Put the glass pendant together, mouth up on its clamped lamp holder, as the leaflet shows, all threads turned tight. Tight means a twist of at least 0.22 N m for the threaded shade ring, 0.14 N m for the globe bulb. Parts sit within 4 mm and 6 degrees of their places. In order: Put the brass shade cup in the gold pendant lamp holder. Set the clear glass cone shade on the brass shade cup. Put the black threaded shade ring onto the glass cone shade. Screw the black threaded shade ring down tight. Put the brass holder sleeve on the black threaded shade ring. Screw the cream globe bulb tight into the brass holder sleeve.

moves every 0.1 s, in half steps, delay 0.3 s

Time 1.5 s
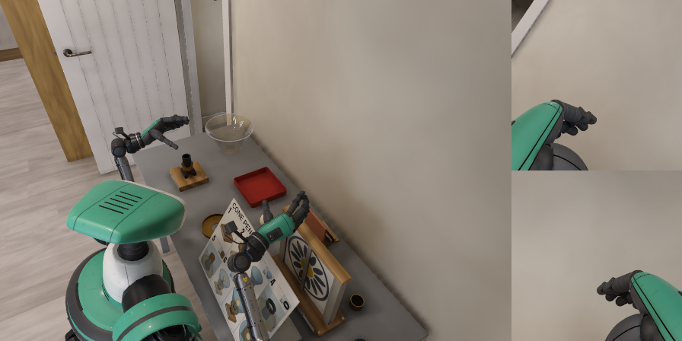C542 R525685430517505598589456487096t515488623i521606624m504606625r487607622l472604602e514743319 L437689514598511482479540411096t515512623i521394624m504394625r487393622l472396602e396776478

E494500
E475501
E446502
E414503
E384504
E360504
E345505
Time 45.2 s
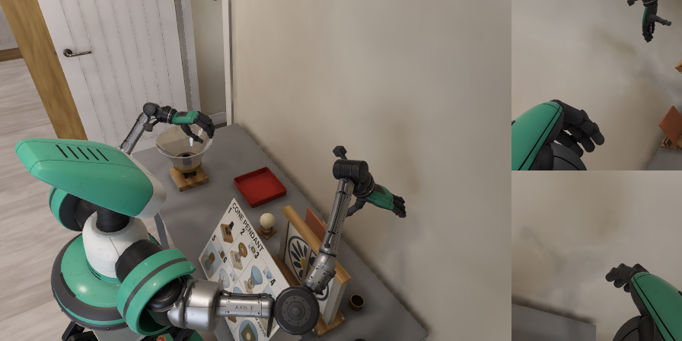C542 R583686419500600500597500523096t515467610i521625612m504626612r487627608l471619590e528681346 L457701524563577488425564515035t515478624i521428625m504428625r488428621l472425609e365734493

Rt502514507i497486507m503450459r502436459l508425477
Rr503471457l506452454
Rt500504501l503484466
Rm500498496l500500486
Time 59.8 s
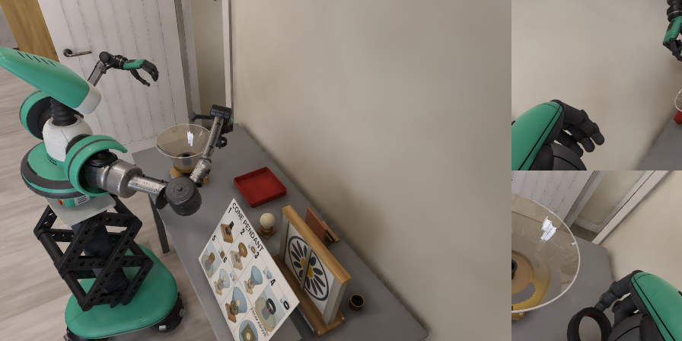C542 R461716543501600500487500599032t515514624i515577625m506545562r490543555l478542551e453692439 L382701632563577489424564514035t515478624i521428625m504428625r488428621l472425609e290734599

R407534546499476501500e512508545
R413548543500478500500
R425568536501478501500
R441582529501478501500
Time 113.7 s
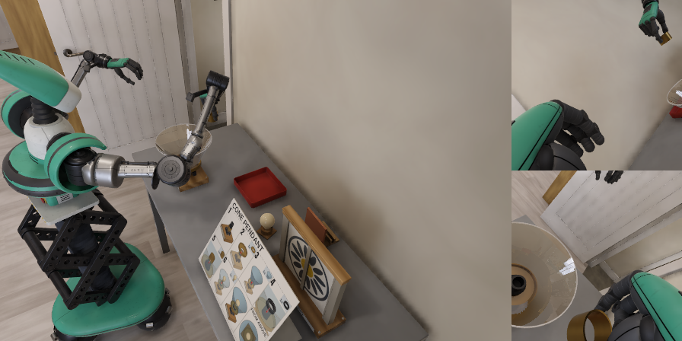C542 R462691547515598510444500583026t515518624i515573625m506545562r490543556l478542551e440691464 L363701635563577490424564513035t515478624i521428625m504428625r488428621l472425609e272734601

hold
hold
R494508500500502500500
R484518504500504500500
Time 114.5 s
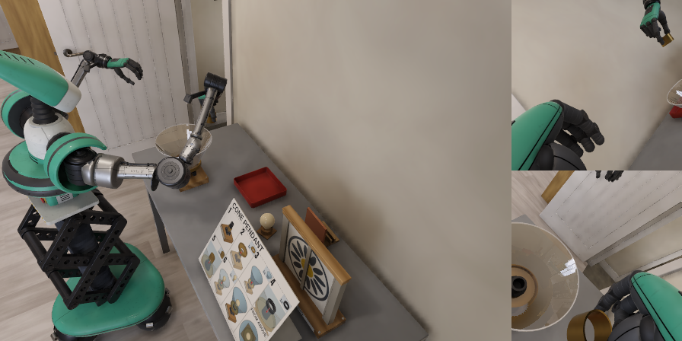C542 R459695549515598509447500585026t515518624i515573625m506545562r490543556l478542551e440693461 L363701635563577489424564513035t515478624i521428625m504428625r488428621l472425609e271734601

R440584519500518500500
R439584521500518503500
R440584519500518503500
R443586519500516500500e493518482
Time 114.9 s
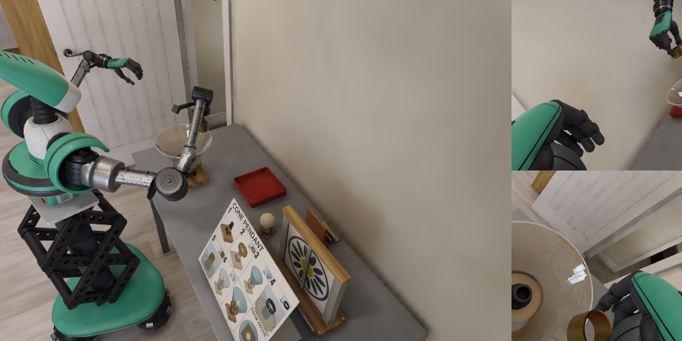C542 R448711552517598507457501590026t515518624i515573625m506545562r490543556l478542551e439699454 L363701635563577489424564513035t515478624i521428625m504428625r488428621l472425609e271734601

R446588519500516500500
R448586518500518500500
R453578515501516501500
R466566511501512501500
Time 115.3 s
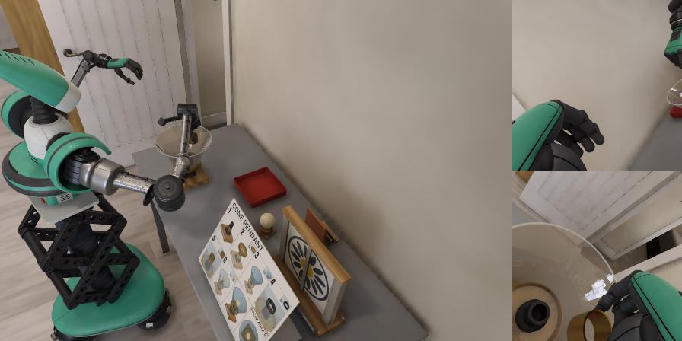C542 R436729556517598505468500595026t515518624i515573625m506545562r490543556l478542551e437704451 L363701635563577490424564513035t515478624i521428625m504428625r488428621l472425609e271734601

R482550507500508500500
R494532503
R500514500
hold
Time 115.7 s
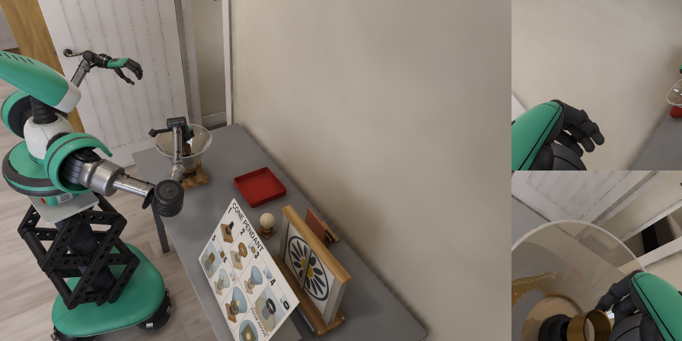C542 R428743559517599504477500597026t515518624i515573625m506545562r490543556l478542551e436709451 L363701635563577490424564513035t515478624i521428625m504428625r488428621l472425609e271734601

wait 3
R500502500
R499506499
R497508500
R497508500
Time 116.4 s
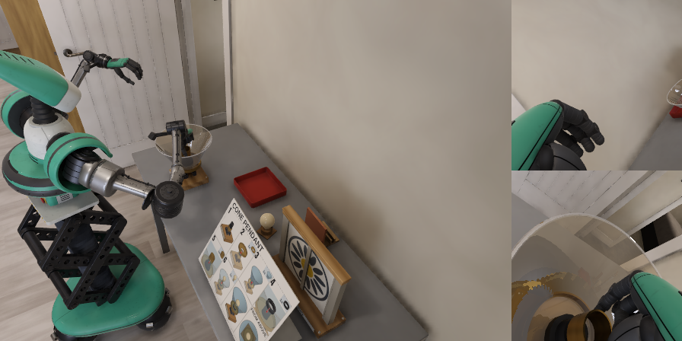C542 R428745559517598504478500597026t515518624i515573625m506545562r490543556l478542551e436710450 L363701635563577490424564513035t515478624i521428625m504428625r488428621l472425609e271734601

R499508501
R501508501
R501508501
R503506503
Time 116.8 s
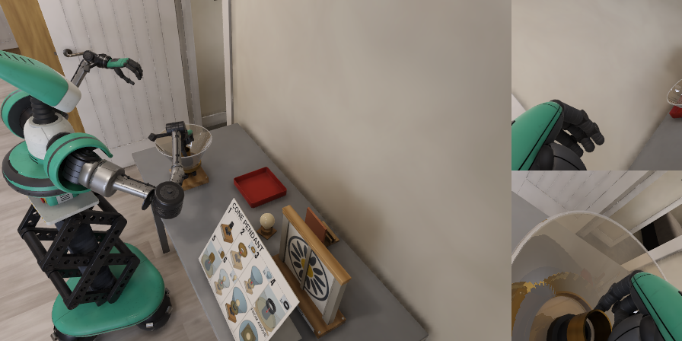C542 R427747559517598504478500597026t515518624i515573625m506545562r490543556l478542551e436710450 L363701635563577490424564513035t515478624i521428625m504428625r488428621l472425609e271734601

R501506501
R500508500
R499510499
R499512499
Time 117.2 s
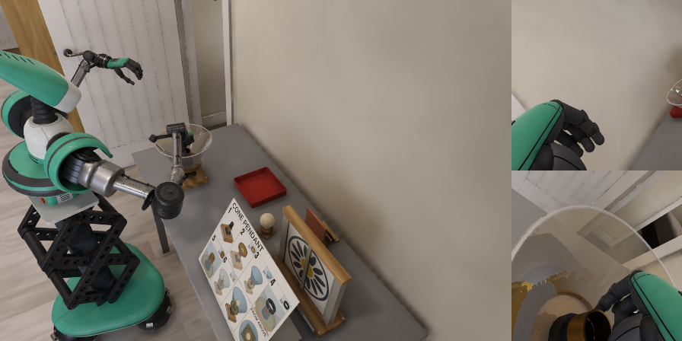C542 R428749559517598504478500597026t515518624i515573625m506545562r490543556l478542551e436711451 L363701635563577490424564513035t515478624i521428625m504428625r488428621l472425609e271734601

R499512499
R500510500
R500510500
R500510500
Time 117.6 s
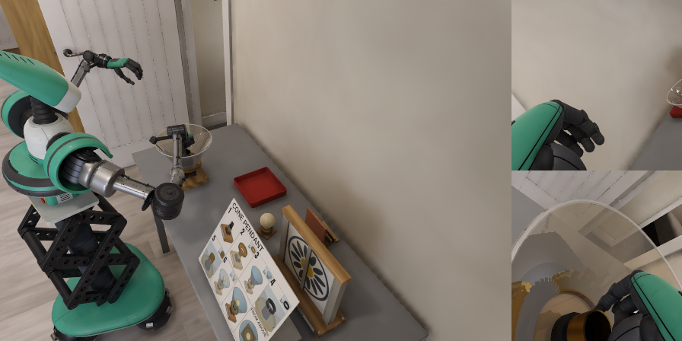C542 R428751559517598504478500597026t515518624i515573625m506545562r490543556l478542551e435712450 L363701635563577490424564513035t515478624i521428625m504428625r488428621l472425609e271734601

R500510500
R500510500
R500512500
R500514500
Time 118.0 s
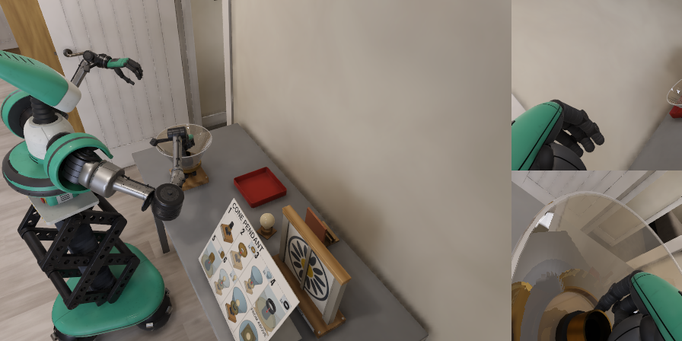C542 R428753559517598504478500597026t515518624i515573625m506545562r490543556l478542551e435712450 L363701635563577490424564513035t515478624i521428625m504428625r488428621l472425609e271734601

R500498500
hold
hold
hold
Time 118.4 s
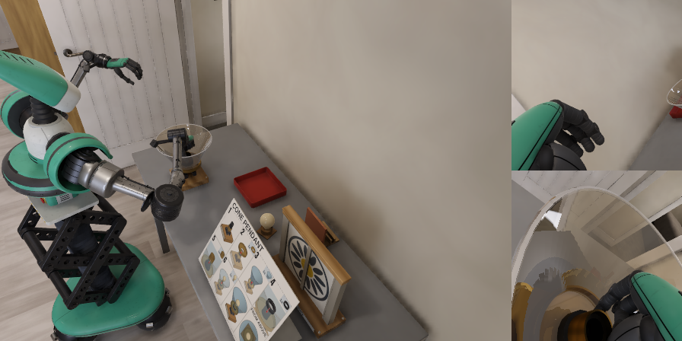C542 R428754559517598505478499597025t514518624i515573625m506545562r490543556l478542551e435713450 L363701635563577490424564513035t515478624i521428625m504428625r488428621l472425609e271734601

hold
hold
Rt500510499i501490499
Rt500501500i500499500
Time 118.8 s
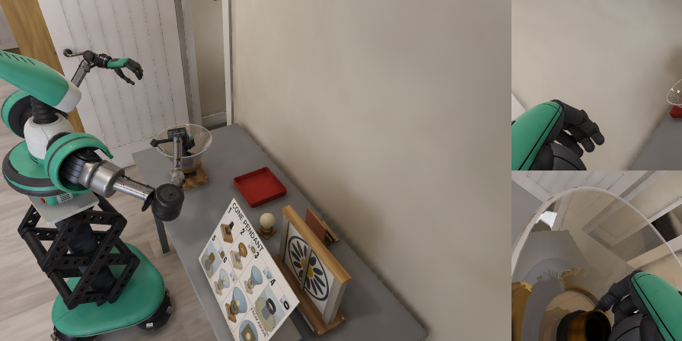C542 R428754559517598504478500597026t515518624i515573625m506545562r490543556l478542551e435713450 L363701635563577489424564513035t515478624i521428625m504428625r488428621l472425609e271734601

R500500500500498500500t500499500i500501500
Rt500499500i500502500
Rt500498500i500502500
R499498499t500498500i500502500
R499488499t500493500i500507500m500499504r500499502l500499501
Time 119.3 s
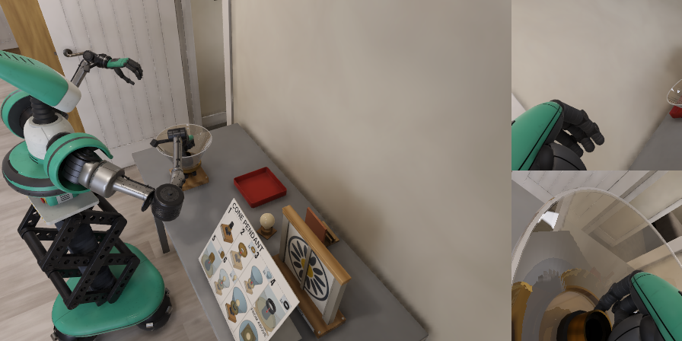C542 R428754559517598504477500597029t515516624i515576625m506545562r490543556l478542551e435713450 L363701635563577490424564513035t515478624i521428625m504428625r488428621l472425609e271734601

R500474500500502500500t500495500i500507500m500498507r500500504l501498505
R500452500500510500500m500498507r500499503l500499504
R500434497501518501500m500500506r500498506l500500504
R504416496501528501500t500494500i500506500m500501505l500499504
R509408492501534501500t500491500i500509500r500500503l501499504
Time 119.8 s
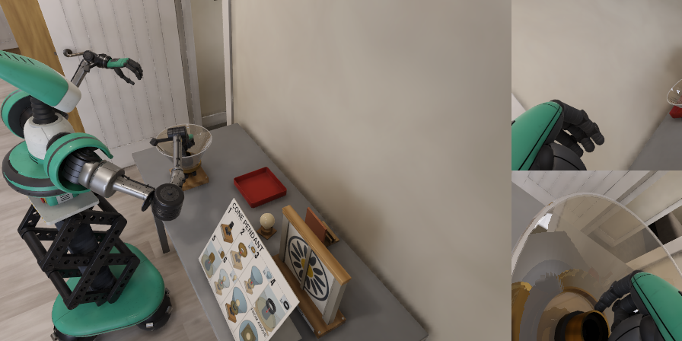C542 R428750559517598504478500598037t515511624i515582626m506543568r490543559l478540554e435711451 L363701635563577490424564513035t515478624i521428625m504428625r488428621l472425609e271734601

R516406487504538501500r500500502
R520408483504538501500m500500501r500500502
R527410476501538501500l500500501
R533412471501538501500
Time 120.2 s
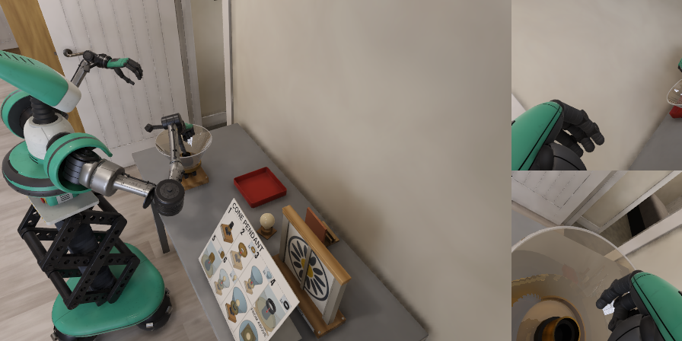C542 R430730558516599502503498600050t515503625i515591626m506544574r490541564l479539559e437706452 L363701635563577490424564513035t515478624i521428625m504428625r488428621l472425609e271734601

R540418463501538501500
R546426458503538503500e501466487
R551432455503538503500e500468483
R557438452503538500500e499472482
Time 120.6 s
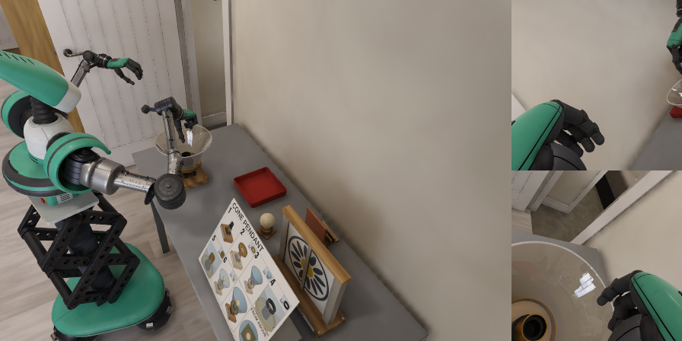C542 R436714553516599500527496596051t515501624i515592626m506543574r490541566l478539560e438700452 L363701635563577489424564513035t515478624i521428625m504428625r488428621l472425609e271734601

R563446447503538500500
R565456444501538501500
R568464441501538501500
R570472440503538500500
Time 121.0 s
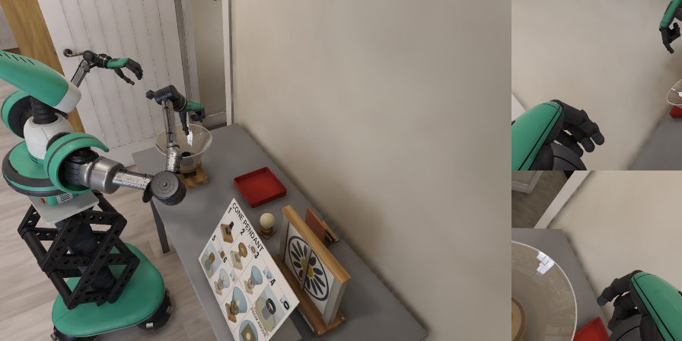C542 R449699541514599498556494583051t515501624i515592626m506543574r490541566l478539560e438694448 L363701635563577489424564513035t515478624i521428625m504428625r488428621l472425609e272735601

R570480437503538500500
R573488437501540501500
R573496437503540503500
R573502437504538501500
